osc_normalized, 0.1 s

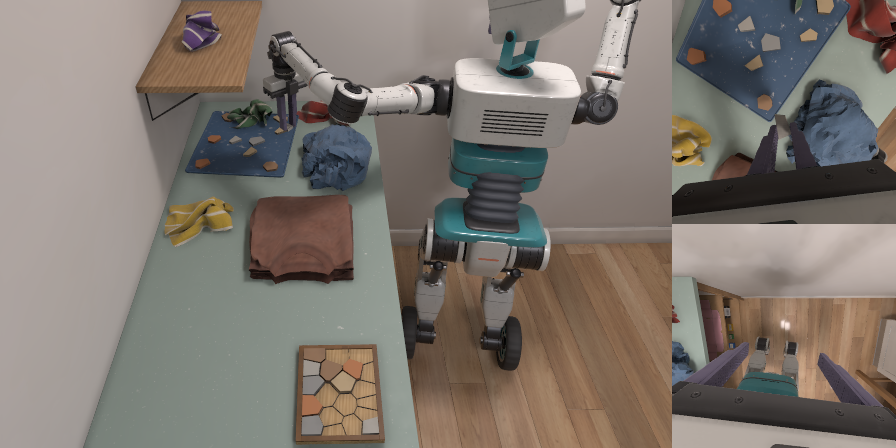R 371 -29 373, 0 0 -100, 0 -100 0, 128. L 44 651 171, 0 1 -100, 72 -69 0, 23. Base. Camera -1384 315 1060, 74 10 -67, 13 -99 0

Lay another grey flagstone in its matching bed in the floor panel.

[0.000, 0.000, 0.000, 0.000, 0.000, 0.000, -1.00, 0.000, 0.000, 0.000, 0.000, 0.000, 0.000, 1.00, -0.094, -0.005, 0.074]
